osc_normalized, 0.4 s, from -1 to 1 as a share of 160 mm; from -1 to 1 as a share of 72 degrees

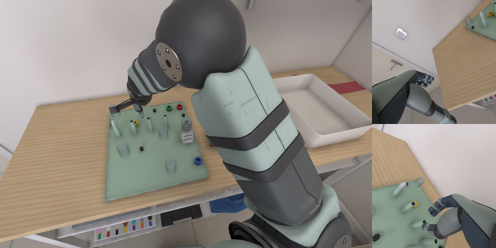R 589 -148 153, 1 -1 -100, 99 -15 1, 25, tips 12 21 104, 20 58 105, 6 58 105, -8 34 55. L 457 327 203, 0 0 -100, -100 0 0, 81, tips 13 10 103, 18 -89 104, 3 -89 105, -11 -90 102. Base. Head -33 48. Camera 120 -42 598, 56 -36 -75, -54 -84 0

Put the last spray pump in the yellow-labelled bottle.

[0.320, 0.483, -0.077, 0.002, 0.002, 0.092, 0.38, 0.000, 0.000, 0.000, 0.000, 0.000, 0.000, 0.000, 0.000, 0.000, 0.000, 0.000, 0.000, 0.001, 0.003, -0.001, 0.000, 0.000, 0.000, -1.00, 0.000, 0.000, 0.000, 0.000, 0.000, 0.000, 0.000, 0.000, 0.000, 0.000, 0.000, 0.000, 0.000, 0.000, 0.000, 0.000, 0.000]
